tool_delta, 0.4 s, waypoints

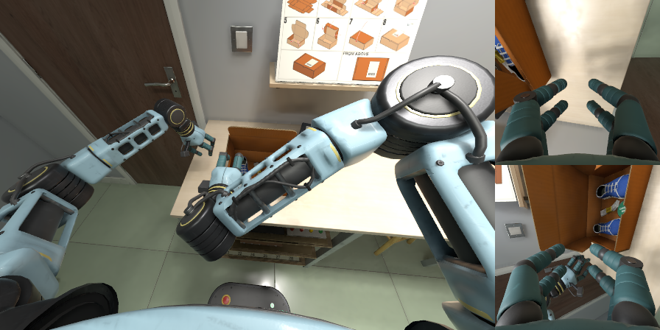R -37 347 284, 10 44 89, -4 90 -43, 34, tips 19 -25 131, 19 25 131, -19 25 131, -19 -25 131. L -170 475 484, 24 93 26, -96 19 19, 29, tips 19 23 131, 19 -23 131, -19 -23 131, -19 22 131. Base. Camera 575, 0 76 65, 100 0 0

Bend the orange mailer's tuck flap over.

R501409540471500501501i500501500m500500500r500500500 L421468563541501479501i500500500m500501500r500500500 B500500500
